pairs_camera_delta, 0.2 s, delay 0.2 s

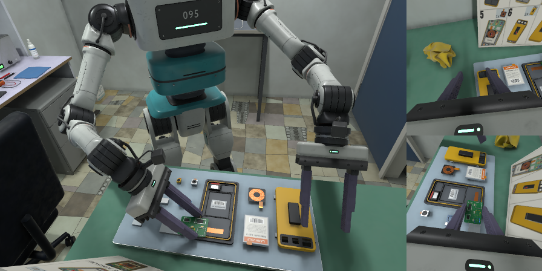R -24 211 620, 66 65 38, -17 62 -76, 49. L 256 184 542, -7 100 1, -98 -7 18, 70. Base. Camera 585, -6 -78 -62

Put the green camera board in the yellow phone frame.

R: position x=+11 y=-18 z=-14 rotation rx=+0.0 ry=+0.1 rz=+0.3 grip=-4 | base forward=+0 left=+0 turn_left=+0.0
